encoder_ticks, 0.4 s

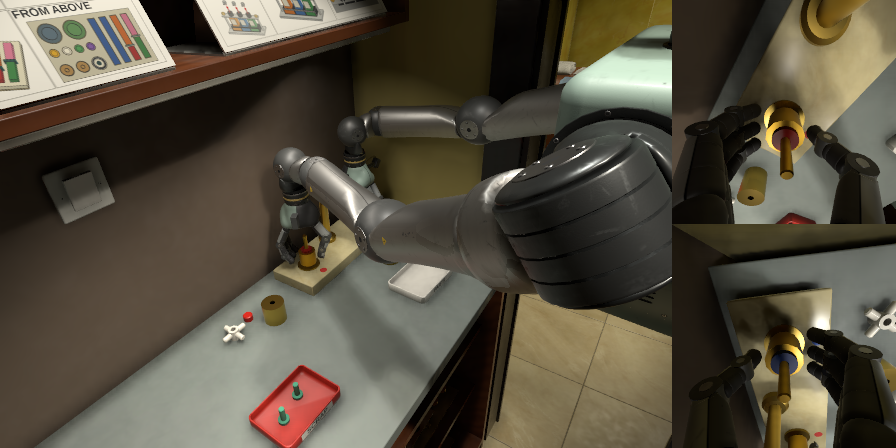R joints 66 5 -7 21 -65 -82 -121, 719 -214 69, 0 -2 -100, -100 -6 0, 53, tips 0 -36 145, 23 34 147, 0 35 147, -23 35 147. L joints 54 -18 -14 38 25 -95 33, 696 15 69, -1 -1 -100, -82 -57 2, 53, tips 0 36 145, 23 -34 146, 0 -35 147, -23 -35 147. Torso joints 811. Base. Camera 13 564 664, 62 -60 -51, -73 -68 -9
2799,2106,1970,2289,1311,1117,677,53,0,-36,145,23,34,147,0,35,147,-23,35,147,2664,1847,1890,2485,2330,965,2420,53,0,36,145,23,-34,146,0,-35,147,-23,-35,147,811,0,0,2048

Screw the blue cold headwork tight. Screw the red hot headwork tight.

2799,2105,1971,2288,1312,1116,675,44,0,-31,145,23,29,147,0,29,147,-23,29,147,2665,1846,1890,2484,2330,966,2420,45,0,31,145,23,-29,146,0,-30,147,-23,-30,147,811,0,0,2048
